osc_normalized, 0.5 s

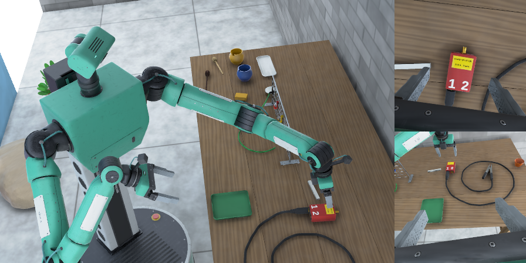R 520 -24 366, 47 69 -55, 85 -53 5, 110. L 765 470 118, 12 14 -98, 75 -66 0, 96. Camera 1469 -599 1562, -60 45 -66, 66 75 -10

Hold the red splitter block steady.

[-0.002, 0.001, 0.001, 0.000, 0.000, 0.000, -1.00, 0.037, 0.030, -0.193, -0.005, 0.011, 0.006, -0.75]
